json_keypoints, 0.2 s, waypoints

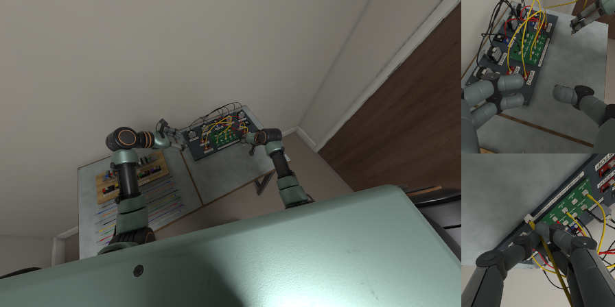R 579 -201 118, 54 23 -81, 27 86 43, 0, tips 0 -6 147, 12 4 149, -12 2 147. L 551 99 268, 37 -64 -67, -86 -50 0, 29, tips 0 24 129, 12 -23 130, -12 -23 130. Base. Camera 119 -15 812, 50 -11 -86, -22 -98 0
{"right": {"points": [513.7, -228.9, 215.1, 575.9, -209.8, 113.8, 581.3, -192.6, 122.3], "thumb": [0.0, -5.7, 146.8], "index": [11.5, 4.4, 148.6], "middle": [-11.5, 1.6, 147.2]}, "left": {"points": [505.7, 175.9, 347.8, 529.4, 86.1, 267.9, 572.0, 111.0, 267.8], "thumb": [0.0, 23.8, 129.4], "index": [11.5, -22.7, 130.5], "middle": [-11.5, -22.6, 130.5]}, "base": [0.0, 0.0, 0.000]}

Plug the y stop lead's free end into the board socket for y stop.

{"right": {"points": [514.0, -228.7, 213.4, 575.8, -210.5, 111.6, 581.2, -192.7, 120.2], "thumb": [0.0, 3.4, 143.4], "index": [11.5, -4.5, 144.9], "middle": [-11.5, -4.1, 144.7]}, "left": {"points": [505.3, 176.2, 347.3, 529.5, 86.1, 267.9, 571.9, 111.0, 267.8], "thumb": [0.0, 24.5, 130.2], "index": [11.5, -22.8, 130.4], "middle": [-11.5, -22.4, 130.5]}, "base": [0.0, 0.1, 0.000]}
